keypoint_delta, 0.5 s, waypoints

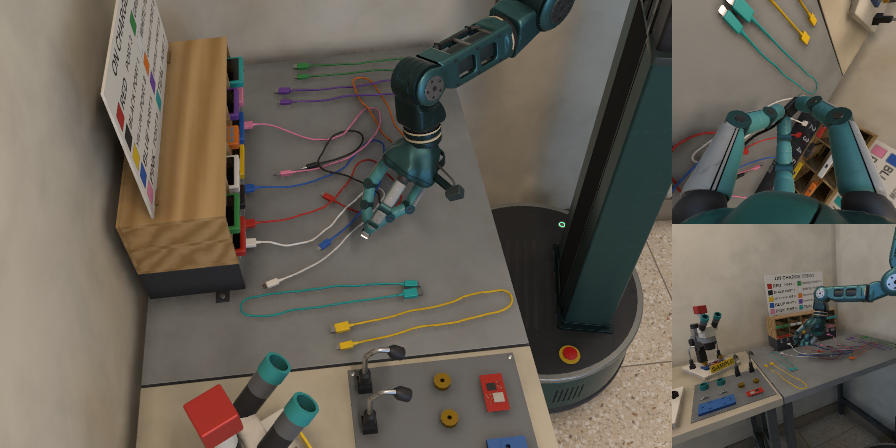R 5 956 768, -55 73 -40, -78 -63 -8, 12, tips 0 -8 153, 21 12 157, -9 5 154. Base. Camera 1058, -5 78 62, 100 6 0

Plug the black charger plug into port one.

R448495482419433518447447544t500506497i497498499m507496496 B500500500
